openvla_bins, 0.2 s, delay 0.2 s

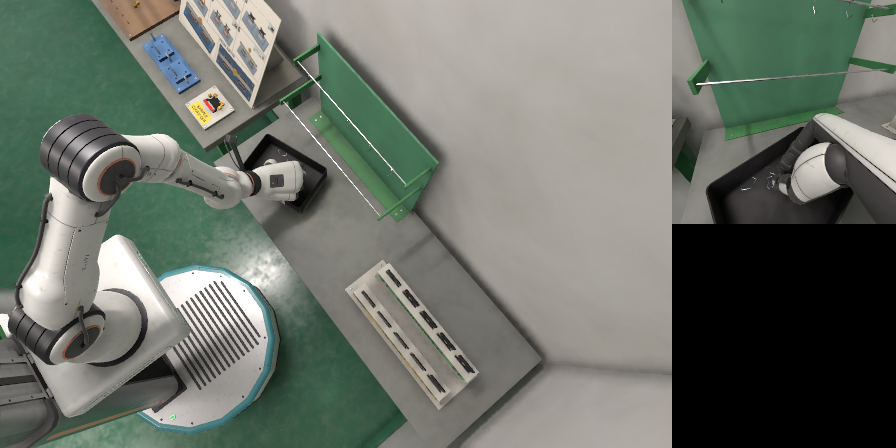R -142 -173 1245, 0 -26 96, 100 1 1, 0, tips 21 52 177, 24 73 178, 9 62 100, -14 58 89, -30 57 80. Base. Camera 1186, 0 -28 -96

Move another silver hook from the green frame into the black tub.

128 128 128 128 128 128 6 128 130 128 127 127 128 128 128 131 128 128 130 128 128 129 128 128 128
